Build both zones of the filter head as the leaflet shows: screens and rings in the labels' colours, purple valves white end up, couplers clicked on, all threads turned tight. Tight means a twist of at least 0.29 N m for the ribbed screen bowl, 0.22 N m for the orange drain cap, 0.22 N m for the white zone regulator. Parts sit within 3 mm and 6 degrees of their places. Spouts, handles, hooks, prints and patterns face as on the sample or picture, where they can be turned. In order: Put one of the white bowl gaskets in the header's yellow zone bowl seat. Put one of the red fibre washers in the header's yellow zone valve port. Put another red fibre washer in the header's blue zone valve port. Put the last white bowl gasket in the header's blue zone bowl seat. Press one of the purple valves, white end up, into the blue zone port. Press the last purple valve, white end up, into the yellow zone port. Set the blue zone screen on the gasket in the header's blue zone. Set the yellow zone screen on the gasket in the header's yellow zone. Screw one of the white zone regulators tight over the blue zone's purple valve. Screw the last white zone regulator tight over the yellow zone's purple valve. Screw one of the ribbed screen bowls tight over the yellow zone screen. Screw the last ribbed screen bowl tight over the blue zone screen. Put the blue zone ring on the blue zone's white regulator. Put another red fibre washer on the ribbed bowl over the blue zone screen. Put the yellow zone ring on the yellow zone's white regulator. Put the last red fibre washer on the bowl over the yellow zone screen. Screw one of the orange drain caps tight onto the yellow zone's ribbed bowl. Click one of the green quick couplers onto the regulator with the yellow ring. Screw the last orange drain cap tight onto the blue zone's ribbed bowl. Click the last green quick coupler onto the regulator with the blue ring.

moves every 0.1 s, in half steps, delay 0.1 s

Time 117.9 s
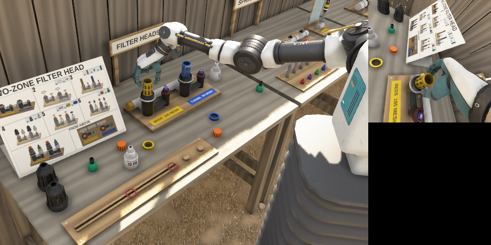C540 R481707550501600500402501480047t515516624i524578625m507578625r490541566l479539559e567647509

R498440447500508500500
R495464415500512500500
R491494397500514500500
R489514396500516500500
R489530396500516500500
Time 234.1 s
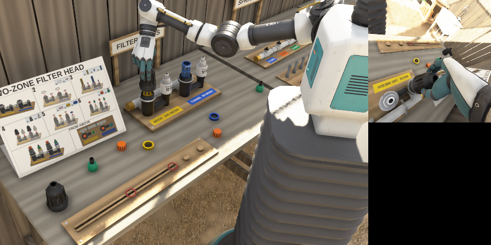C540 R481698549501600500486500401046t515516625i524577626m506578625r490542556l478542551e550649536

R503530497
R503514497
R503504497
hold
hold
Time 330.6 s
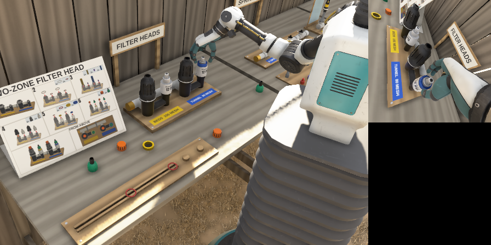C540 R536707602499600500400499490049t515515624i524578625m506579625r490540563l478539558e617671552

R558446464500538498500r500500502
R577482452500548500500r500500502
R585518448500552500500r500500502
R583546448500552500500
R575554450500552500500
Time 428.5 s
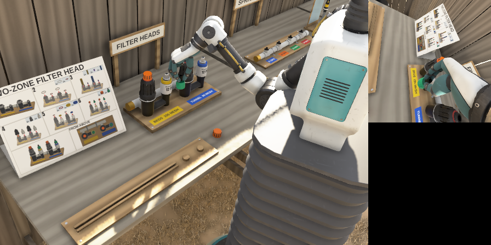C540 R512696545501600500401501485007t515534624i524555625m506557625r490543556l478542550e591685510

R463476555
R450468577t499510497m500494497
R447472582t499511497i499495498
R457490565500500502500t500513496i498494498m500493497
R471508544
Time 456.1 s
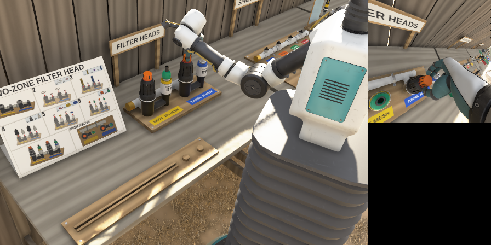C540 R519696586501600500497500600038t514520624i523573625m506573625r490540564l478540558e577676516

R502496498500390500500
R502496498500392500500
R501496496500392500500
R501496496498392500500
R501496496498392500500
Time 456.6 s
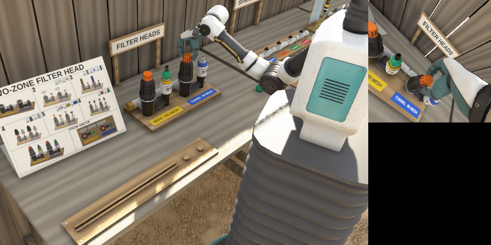C540 R519696585501600502414500550037t514521624i523573625m507572625r490540566l478539559e596680528

R502496498498392500500
R502496498498392500500
R502496498498392500500
R502496498498396500500
R502494498498402500500
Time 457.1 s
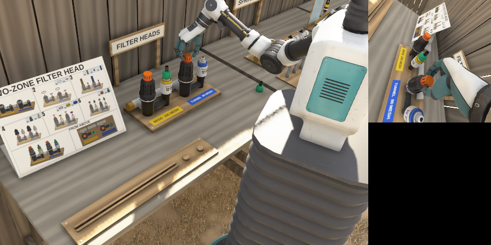C540 R519696585499600502411500455037t514521624i523573625m507573625r490540566l478539559e598668545

R502494498498420500500
R501494496500434500500
R502496498500444500500
R501494496500450500500
R503494495500470500500
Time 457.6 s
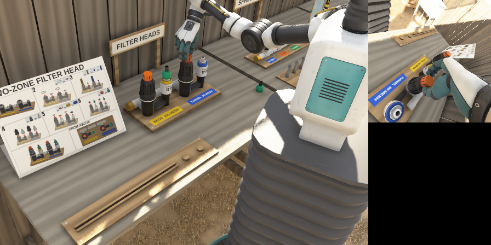C540 R519696586498600500457499410037t514521624i523573625m507572625r490540566l478539559e578651548

R503496495502488500500
hold
hold
R502496498500506500500t501504501i501495500m500495500
R502496498500512500500
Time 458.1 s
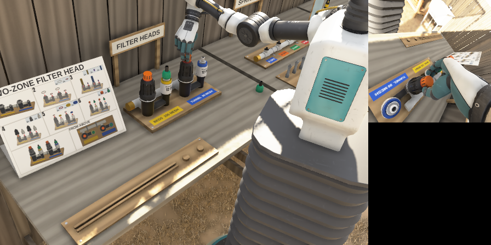C540 R519696586498600500466500406037t514521624i523572625m507572625r490540566l478539559e573645548

R502496498500514500500t501504500i500495500m500495500
R502496498500518500500t500506500i500495500m500500499
R502496498500536500500t501510498i499495499m499495498r500500499l501500499
R502498498502556500500t502520494i499491497m499490496r500500497l501500497
R503498497502566500500t503527491i498487496m499485495
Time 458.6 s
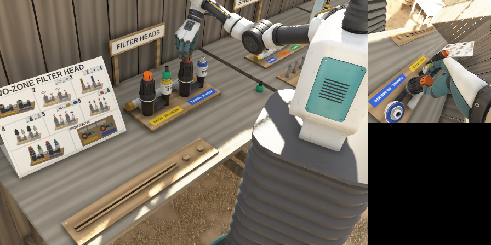C540 R519696586499600500445500417029t514525625i524568626m506569625r490540565l479539559e579651548

R502496498500580500500i498486496r500500497
R500496498500594500500t503526491m500485495r500500497l500500498
R500498498500602502500i497486496l501501498
R500498498500604502500t503525491r500500497l501501498
R500498498500608500500t503524492i497487496m499486495r500500497l500501498
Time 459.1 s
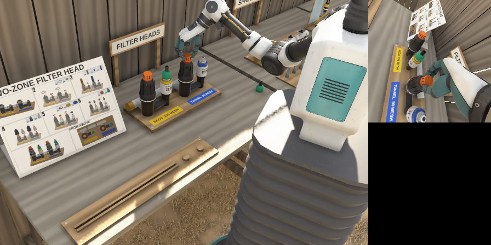C540 R519696585499600501402500482027t515526624i524567625m507569625r490540561l479540555e599669544

R498498498500610500500t503526491i498486496m499485495l500500498
R498496500502608500500r500501497l500500498
R500496500502608498500m499486495l500501498
R500498500502608498500
R500498502500608498500t502522493i498489497m499489496r499501499
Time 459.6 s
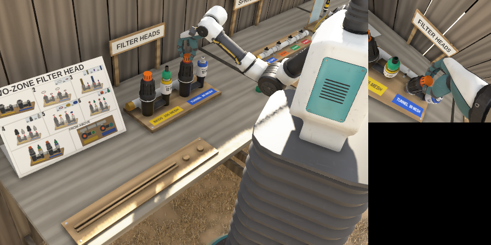C540 R519696585500600501432500573027t515526624i525567625m507568625r490541557l479541552e595681526

R502496502502610498500i498490497l500501499
R502496502502608498500t503524493i498489497m499488496r500502499
R502496502502608498500t503526492i498488497
R502496502502608500500t503525492i498489497
R502496500502606500500t503528490i498488496m500488495
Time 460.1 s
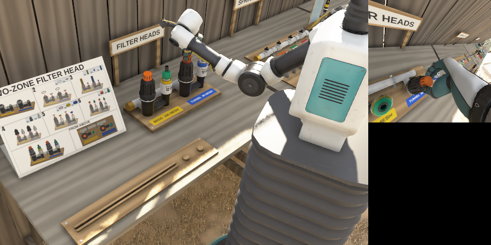C540 R518696586501600500524500597027t515525624i524566625m506567625r490543556l478542551e575674516

R502496500500602500500
R504496499500586500500r499500500
R504496499500566500500
R502496500500552500500
R502496500500546500500
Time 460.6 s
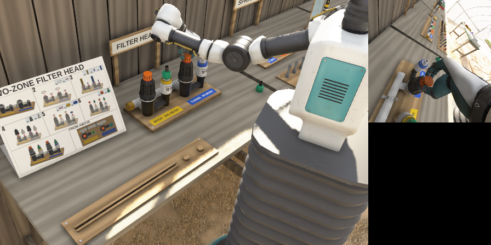C540 R518696586501600499586499551026t514525624i524566625m506567625r490543556l478542551e560655522

R502496498500544500500
R503496497498530502500
R503496497498512502500t506526492i498489497
Rt505521494i498491497m499490496
Ri498491498
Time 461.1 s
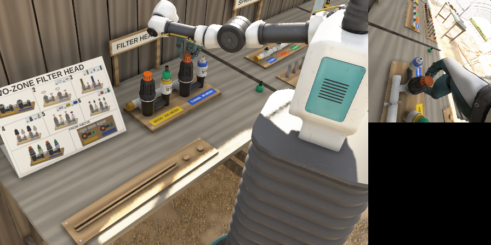C540 R518696586501600498596499527027t514525624i524566625m506568625r490543556l478542551e554640527

Rt504519495i498492498m500491497
R502496498500492500500t501508498i499496499m500496499
R502496498500482500500t499499500i501500500m501501500
R502496498500464502500t499498500i501502500m500503500
R502496498500448502500t500496500i501504500m500505500
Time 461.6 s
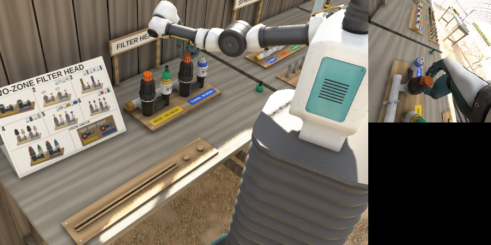C540 R518696586501600498593500536030t514523624i524567625m506569625r490543556l478542551e555643526

R503496495502440500500t500496500i500506500m500505500r500499504l500498503
R503496493502430500500t501497500i499504500m500503500l500499503
R501498494500414500500t501500500r500498507l501498506
R501498496500400500500m500499500l501499503
R502496498500396500500r500501503
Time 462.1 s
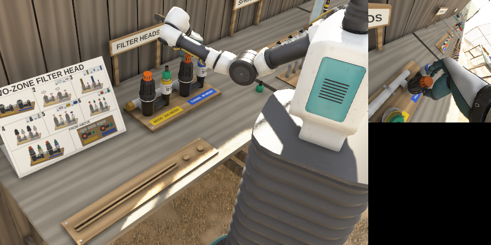C540 R518696586501600499550500586038t515520624i524572625m506573625r490541561l478540555e566665518

R502496498502394500500r500500502l500500502
R502496498502392500500r500500502
R501496496500390500500r500499503
R501496496500394500500l500500502
R501496496500392500500
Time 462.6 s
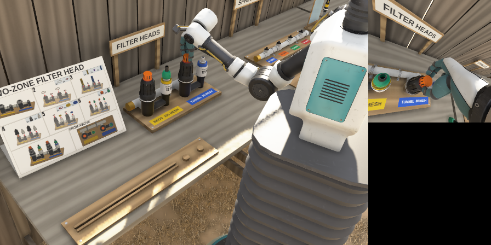C540 R519696586501600501455500589037t515520624i524572625m506573625r490541565l478540558e585680518

R501496496498392500500
R501496496498394500500l501499501
R502496498498392500500
R502494498498390500500
R502496498498394500500
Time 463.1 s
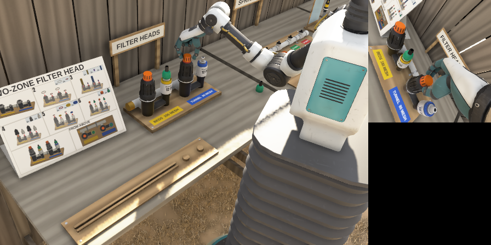C540 R519696586501600502401501510037t515520624i524572625m506573625r490540566l479539560e601676536

R502496498496396501500
R502494498496400501500
R502494498498406500500
R502494498500422500500
R501494496500436500500
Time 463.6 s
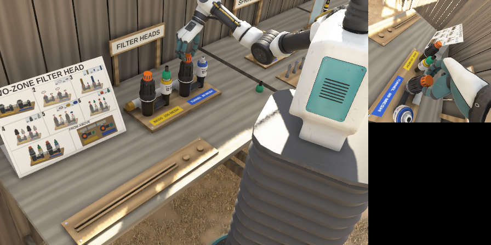C540 R519696586499600500431500428037t515520624i524572625m506573625r490540566l479539560e589661547

R503494497500444500500
R503494497500450500500
R503494495500468500500
hold
R503498495502498500500
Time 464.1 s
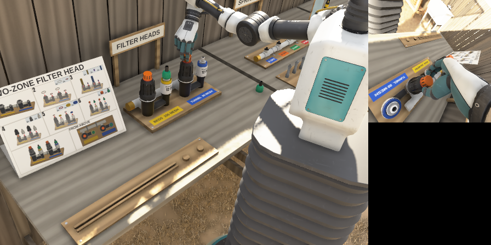C540 R519696586499600499465499406037t515520624i524572625m506573625r490540566l479539560e573644548

hold
Rt500505500i500496500m500495500
R503496495500504500500i500495500
R505496497500510500500t500505500m500495500
R506496499500514500500t500504500i500495500m500501500
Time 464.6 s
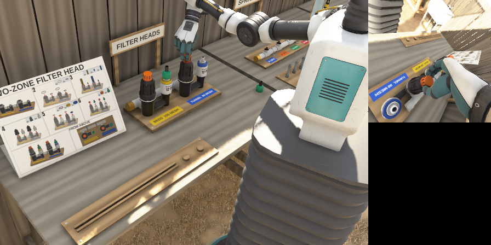C540 R519696586499600500464500407031t515524624i524569625m506570626r490540566l479539560e573644548

R504496499500516500500t501500500i500499500m500498499
R504496499500534500500t501509498i499496499m500493498r500500499l500500499
R503498497502556500500t502519495i499491497m500487496r500500497l500500497
R503496497502570500500t503526491i498486496m499484494l501500497
R502496500500582502500r500500497
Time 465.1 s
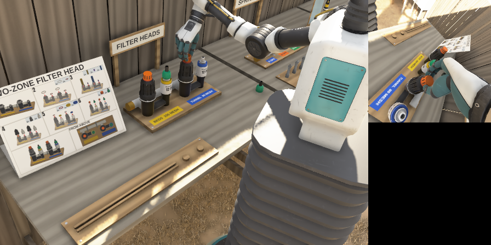C540 R519696586499600501436500423027t514527624i524567625m506570626r490540565l479539558e583656548

R502496500500596502500i498486496m499483494r500500497l501501497
R502496500500602500500
R500496500500606500500t502523492r500500497
R500496500502610500500r500500497l500500498
R500496502502610500500
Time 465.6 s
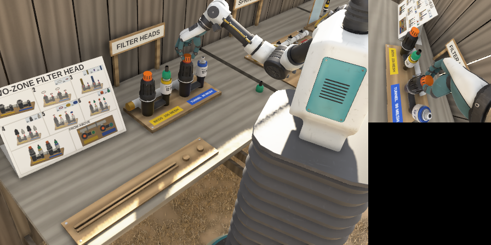C540 R519696585500600500400500502026t516528624i525568625m506569625r490540561l479540555e601672542

R500496502502610500500t501524492r500501497l500500498
R503496503502608500500
R503496503502610500500t499524492m500486495r500501498l500501498
R503496503502610498500
R505496503501608496500
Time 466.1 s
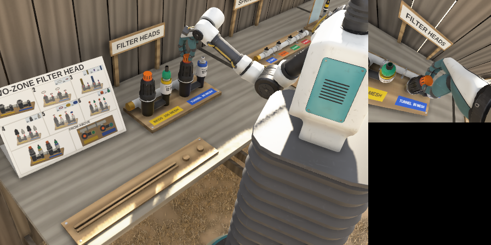C540 R519696585500600500448500586026t518527624i525567625m506568625r490541557l478540552e592681523

R505496503501608496500t498526491r500501499l500501499
R505496503502608498500
R505496503502608498500
R506496501502606498500
R506496501502602498500
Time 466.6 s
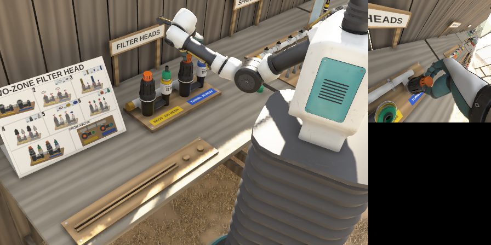C540 R518696586500600499552500585026t515525624i524565625m506567625r490542556l478542550e568667518

R506496501500588498500
R508496500500568498500i498490497m500489496r499501500
R508496498500554498500
R506496499498550498500
R506496499498546498500
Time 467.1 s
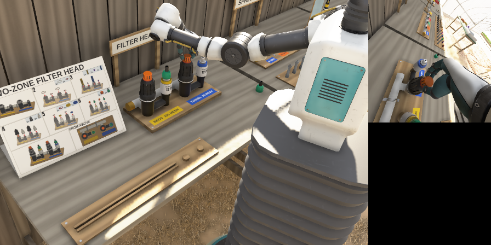C540 R518696586501600500590500543026t513525624i524564625m506567625r490543556l478542550e558652524

R508496498500528500500
hold
Rt505528491m500487495
R507496496
R507496496498500498500
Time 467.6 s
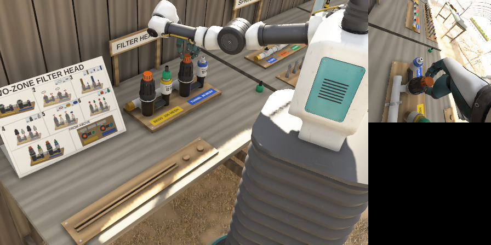C540 R518696587500600500596500527026t512525624i524564625m506568626r490543556l478542550e555641527

hold
Rt506528491
R503496495500500500500
hold
hold
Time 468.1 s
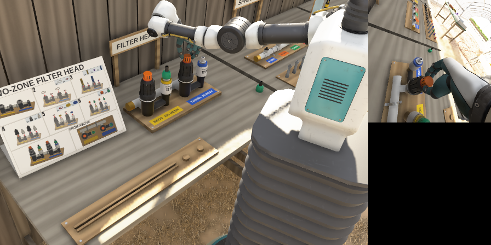C540 R518696586501600500596499527026t514525624i524565625m507568626r490543556l478542550e554640527

hold
R501496496500500500500
hold
hold
R503496497
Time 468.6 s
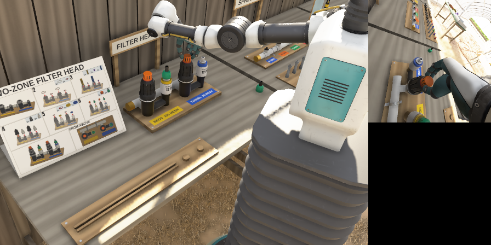C540 R518696586501600500596499527026t514526624i524565625m507568626r490543556l478542550e554640527

Rt505525492m499488496
R503496497500494500500t502512497i499495498m500495498
R506496499498482500500t500499500i500501500m500501500
R506496499498464500500t500497500i500503500m501503500
R506496499500446500500t499496500i500504500m500505500
R505498495500436500500t500497500i500506500m500505500r500498502l500499501
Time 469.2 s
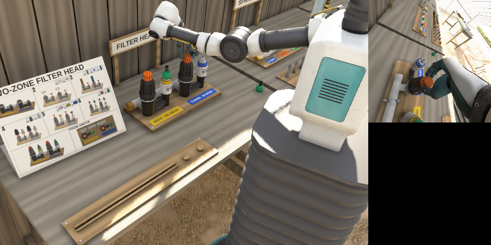C540 R519696587500600498589500545032t515522625i524567625m507570626r490543556l478542550e557648525

R503496493500426502500m500502500r500499504l501498505
R501496494500412502500r501497505l500499504
R501498496502400500500t500501500r500499506l500500505
R502498498502394500500t500502500l501499504
R502496498500392502500r500501503l501499504
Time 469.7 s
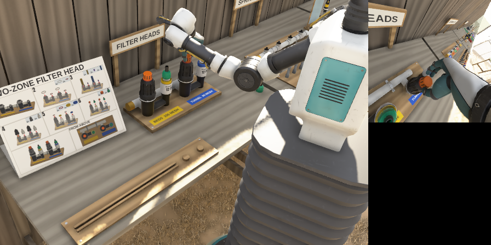C540 R519696586501600499531500595038t515520625i524572625m507573626r490540562l478540556e571670517

R499496496500392502500r500500502
R501496496500392500500r500500502l500500502
R501496496500392500500
R501496496500390502500
R501496496500392502500
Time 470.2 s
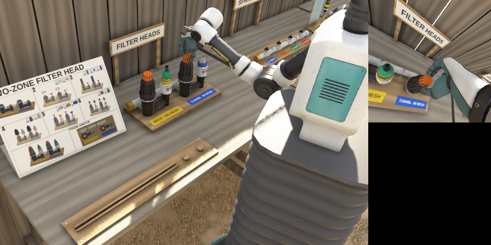C540 R519696586501600500437500577037t515521625i524572625m507573626r490540566l478539560e590681522

R501496496498394500500
R499496496498392500500
R500494498498392500500
R502496498498394500500
R503494497498394500500
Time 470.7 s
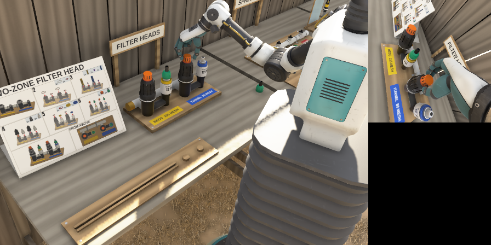C540 R519696586501600502401501489037t515521625i524572625m507573626r490540566l478539560e601674540

R503494497498398500500
R502494498498406500500
R501496496498424500500i499500500
R503494495500436500500
R503494497502444500500
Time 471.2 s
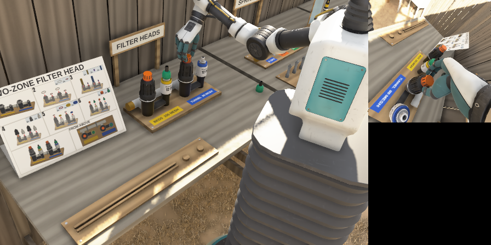C540 R519697586500600500441500419037t515521625i524572625m507573626r490540566l478539560e584657548

R503494497502454500500
R501496496500474500500
R503496495
hold
hold
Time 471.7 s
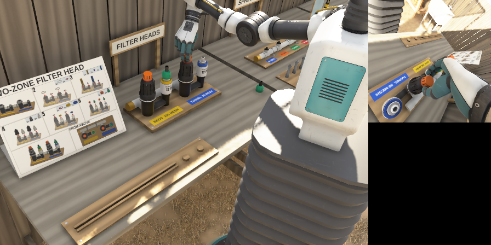C540 R520696586500600500465500406037t515521625i523573625m507573626r490540566l478539560e573644548

R499496496502506500500t500506500i500496501m500494500
R499496494500510500500
R499496494500512500500i500495500m500497500
R501496496500518500500t500500499i500493499m499501499
R502496498500536500500i500493499
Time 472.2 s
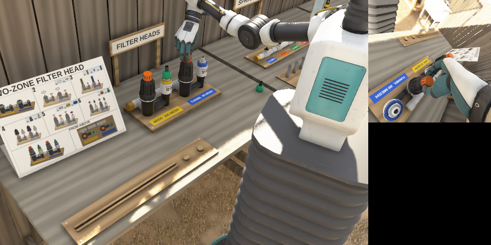C540 R519696586500600500458500409030t515524625i524568626m507570626r490540566l478539560e575647548

R502496498500556500500t501512498i500495499m499493498r500500499l501500499
R502496498500566502500t502523494i499492497m500488496r500500497l501500497
R502496498502580502500t503529491i498487496m500484495
R500498498500594500500i497486496r500500497l501500497
R500498498500602500500t503526491i497486496r500500497l501500497
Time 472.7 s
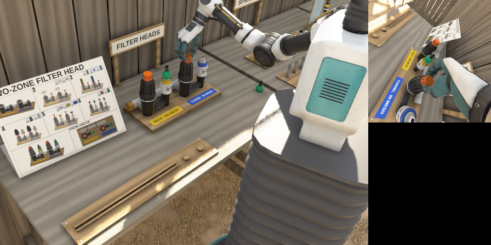C540 R519696585500600501415501448026t515527624i525567625m506570625r490540563l479539557e591663547

R500498498500606500500
R500498500500608500500t502526491r500500497l500500498
R500498500500610500500r500501497l500500498
R500498500502608500500
R500498502502608498500r500501498l500501498
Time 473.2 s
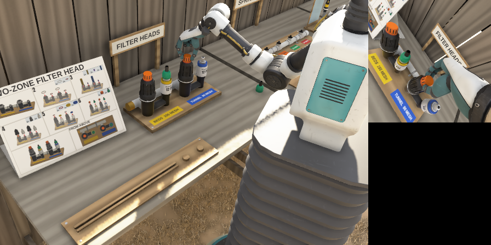C540 R519696585500600500409500542026t516527624i524567625m506569625r490540559l479539553e600678534

R500498502502608498500
R502498502502608498500
R502498502502610498500r500501499l500501499
R504498501502608498500
R504498501502606498500
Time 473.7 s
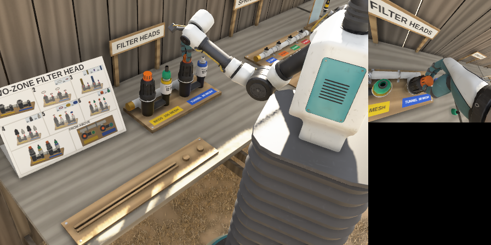C540 R518696586500600499496501600026t516527624i524566625m506568625r490542557l478541551e579677516

R504496501500606500500t500527491m499486495r499501499l500501499
R504496499500604500500
R504496499500602498500
R506496499500588498500
R505496497500570500500
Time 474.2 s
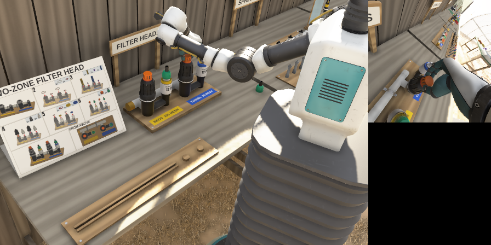C540 R518697586500600499573500569026t515526624i524566625m506568625r490543556l478542551e564663519

R505496497500556500500
R503496497500550500500
R505496495500544500500t504528490i498489496
R505496495498526500500
R505496493
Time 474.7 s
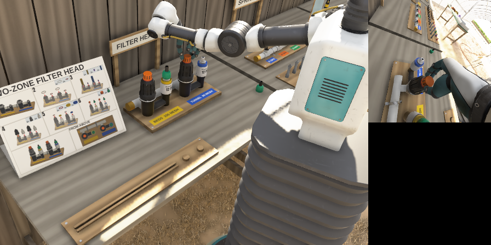C540 R518697587501600500596499528025t510526624i524564625m506569626r490543556l478542551e555643526

R505496493500502502500t508528490i498490497
hold
Rt509528490
R505494495500500500500
hold
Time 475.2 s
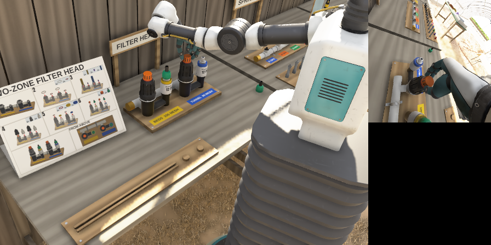C540 R518697587501600500596499527026t511526624i524564625m506569626r490543556l478542551e554641527

Rt509528490
hold
Rt507521494i498492498m500489496
R503496495498490502500t502507499i499497500m500496499
R503496495497478503500t500499500i500501500m500501500
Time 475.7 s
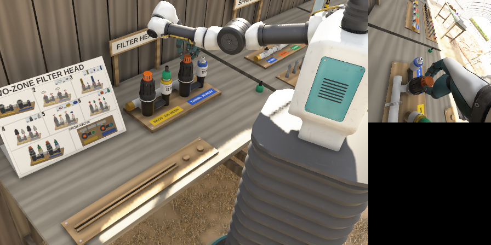C540 R518697586501600500596499529027t512526624i524565625m506569626r490543556l478542551e555643526

R503496495498460502500t499497500i500503500m500503500
R503498495500442500500t499496500i500505500m500505500
R501498496500430500500t500496500i500507500m500505500r500500503l501498504
R501496496500418500500t502497500i499505500m500501500r500499504l500499503
R501496496500410500500t503499500r500498507l501498506
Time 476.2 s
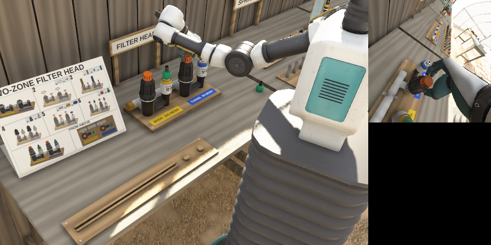C540 R518696586500600499566501575039t512520625i524572626m506574626r490542559l478540553e565663519

R502498498500408500500t502501500r500499504
R500498498500408500500r500501504l500500503
R500496498500406500500t501501500r500500502l500500502
R501496496500418500500r500500502
R501496496502452500500
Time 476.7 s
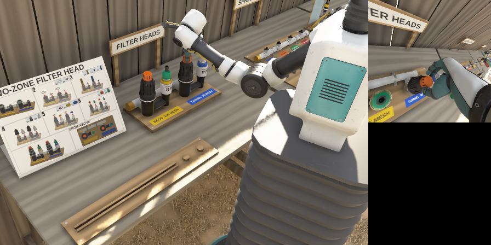C540 R518696586501600499495501600037t515521625i523573626m506573626r490541564l478540558e577676516

Rr500499501l501500501
Rr500499501
hold
Rr500500501l500500501
hold
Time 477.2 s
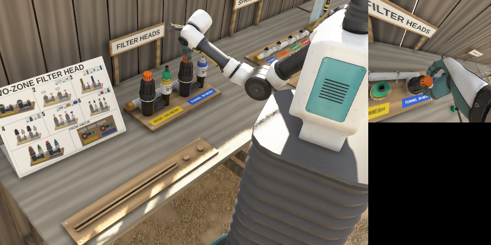C540 R518696586501600500482500598037t515521625i523573626m506573626r490540566l478539560e581678516

hold
hold
R500498498
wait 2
R499496496500504502500t500503500i500497500m500497500
R499494494500510502500t500505500i500494500m500494500
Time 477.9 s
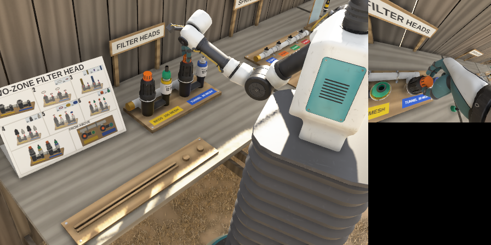C540 R518697586501600500482500598037t515521625i523573626m506573626r490540566l478539560e581678517

R499496494500512500500t500505500
R499496496500518500500t500505500i500494500m500494500
R499498496500546500500t500500499i500497500m500499499
R501498496500576500500t501510498i500495499m500494498r500500499l501500499
R501498496500592498500t503520494i499491497m499489495r500500497l501500497
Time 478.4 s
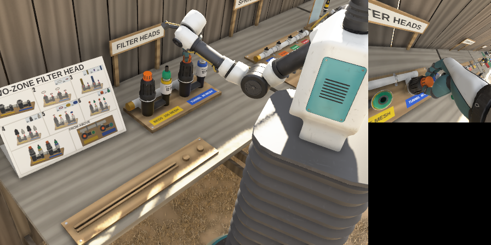C540 R518697586500600500509500600029t514524624i524566626m507570626r490540566l478539560e577676515

R501496496500596498500t504527491i498488495m499483493
R503496497500596500500i498489496m499482493r500500497
R507496494500590500500t506523493m499481493r500500497l501500498
R508496492498578500500t509523493i498492498l501500498
R508496490498560498500t512523493m498480492r500500497l500500498
